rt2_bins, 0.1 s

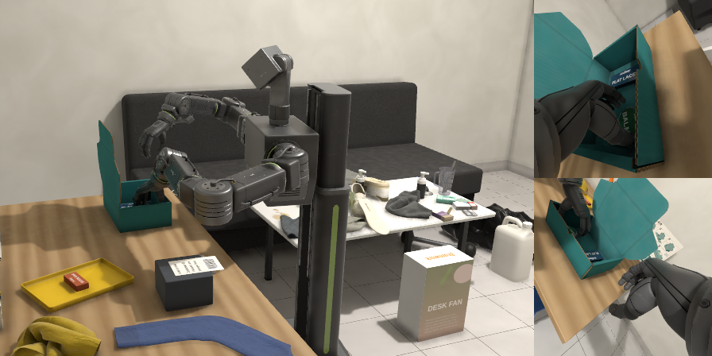R 417 -260 912, 13 11 -99, 80 57 17, 35, tips 12 15 104, 18 63 105, 3 63 106, -11 64 102, -23 66 92. L 446 21 816, 0 0 -100, -65 76 0, 58, tips 13 -4 104, 18 -74 105, 3 -74 106, -11 -75 102, -23 -74 92. Base. Camera 572 1802 1499, -25 -92 -31, -97 25 3

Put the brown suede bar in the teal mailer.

0 128 128 128 128 128 128 142 128 128 128 128 128 128 128 128 128 128 128 128 128 128 128 127 132 141 128 128 128 71 128 128 128 128 128 128 128 128 128 128 128 128 128 128 128 128 128 128
